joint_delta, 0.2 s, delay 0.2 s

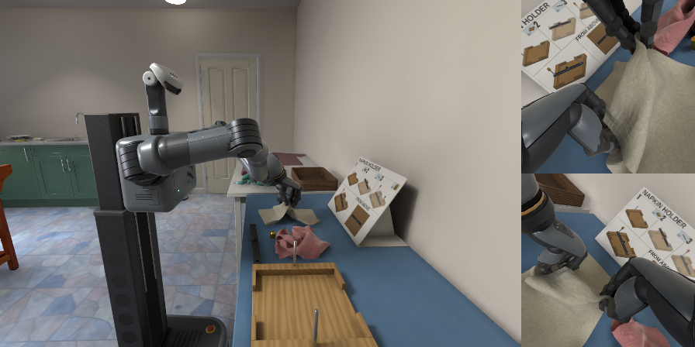R joints 104 23 -104 100 57 -51 98, 521 188 96, -2 5 -100, 93 38 0, 0, tips 17 34 122, 24 49 124, 6 52 123, -13 47 121. L joints 57 97 -93 123 38 -22 61, 519 307 17, 0 -5 -100, -96 27 -2, 21, tips 15 -17 123, 24 -53 125, 6 -55 124, -13 -48 121. Torso joints 595. Base. Camera 460 -875 502, -6 97 -25, 100 6 0

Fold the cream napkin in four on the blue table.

R500497500495504501496500t503527489i498481490m500494497r500500500 L486493501490480509516492t502498500i500505499m500507500r500500500 B500500500
